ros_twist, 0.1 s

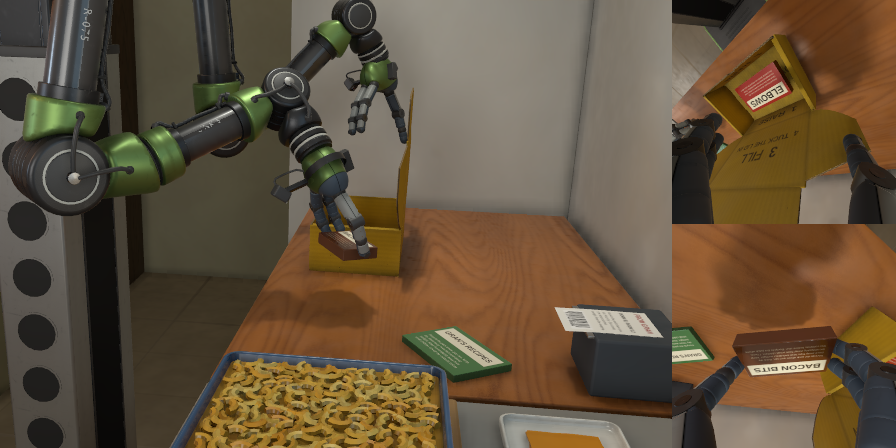R 370 -64 107, 32 21 -92, -51 86 1, 90, tips 0 -52 146, 12 56 147, -12 56 147. L 402 313 223, 10 -34 -94, 63 75 -21, 126, tips 0 75 146, 12 -74 147, -12 -74 146. Base. Camera 449 -1122 419, -9 96 -26, 99 10 3

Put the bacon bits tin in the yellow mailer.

right_twist: {linear: {x: -0.014, y: 0.229, z: 0.046}, angular: {x: 0.03, y: 0.02, z: 0.81}}
right_gripper: {position: 0.075}
right_thumb: {thumb_x: 0.000, thumb_y: 0.000, thumb_z: 0.000}
right_index: {index_x: 0.000, index_y: 0.000, index_z: 0.000}
right_middle: {middle_x: 0.000, middle_y: 0.000, middle_z: 0.000}
left_twist: {linear: {x: 0.000, y: 0.000, z: 0.000}, angular: {x: 0.00, y: 0.00, z: 0.00}}
left_gripper: {position: 0.126}
left_thumb: {thumb_x: 0.000, thumb_y: 0.000, thumb_z: 0.000}
left_index: {index_x: 0.000, index_y: 0.000, index_z: 0.000}
left_middle: {middle_x: 0.000, middle_y: 0.000, middle_z: 0.000}
cmd_vel: {linear: {x: 0.000, y: 0.000}, angular: {z: 0.00}}
